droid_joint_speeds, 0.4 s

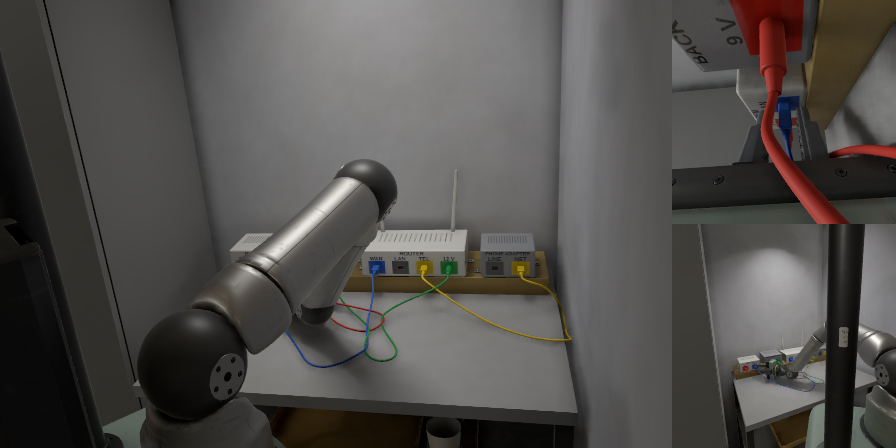R joints -16 73 35 95 123 54 -97, 450 573 63, 13 99 0, 0 0 -100, 24. Torso joints 514. Base. Camera -162 -590 621, 54 77 -34, 80 -60 -10

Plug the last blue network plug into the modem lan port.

[0.09, -0.30, -0.05, 0.40, 0.12, -0.03, -0.22, 0.68, 0.000, 0.000, 0.000, 0.000]
